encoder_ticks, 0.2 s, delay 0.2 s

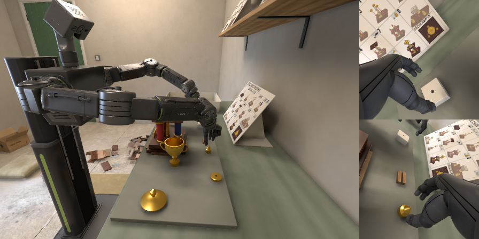R joints 90 21 -103 58 116 -46 -32, 657 -54 76, 0 0 -100, 51 86 0, 39, tips 12 13 104, 20 65 106, 5 65 105, -8 34 56, -18 32 50. L joints 105 44 -124 82 86 -34 37, 646 238 82, -1 -8 -100, -99 16 0, 63, tips 12 -1 105, 20 -77 105, 5 -77 106, -8 -34 56, -18 -33 50. Torso joints 672. Base. Camera 567 -709 440, -6 93 -37, 100 6 0
3075,2282,875,2705,3370,1524,1680,39,12,13,104,20,65,106,5,65,105,-8,34,56,-18,32,50,3240,2547,642,2985,3024,1663,2471,63,12,-1,105,20,-77,105,5,-77,106,-8,-34,56,-18,-33,50,672,0,0,2048

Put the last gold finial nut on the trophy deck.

3032,2271,881,2678,3362,1546,1654,40,12,13,104,20,65,106,5,65,105,-8,34,55,-18,33,49,3240,2546,642,2984,3025,1663,2470,63,13,-1,105,20,-77,105,5,-77,106,-8,-34,55,-17,-33,50,672,0,0,2048
